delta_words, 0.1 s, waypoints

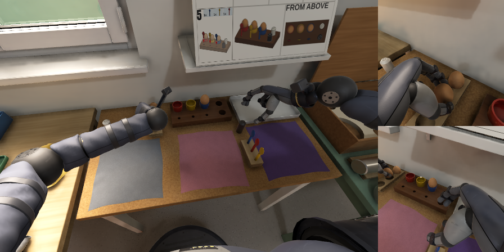R 214 416 389, -47 88 -6, -26 -7 96, 66, tips 15 6 124, 24 87 125, 6 87 125, -10 40 66, -21 39 60. L -160 547 505, 16 82 54, 90 11 -43, 34, tips 16 -15 124, 24 -63 125, 6 -66 125, -10 -43 56, -22 -41 51. Base. Head -10 52. Camera 609, 0 79 62, 100 0 0

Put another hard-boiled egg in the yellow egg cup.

R right 0 cw 1 tipleft 1 close 1t500501500i500500500m500500500r500500499l500500500 L right 25 up 18 near 7 tipaway 0 close 15t500491499i499505499m500505498r500500500l501501501 E500499
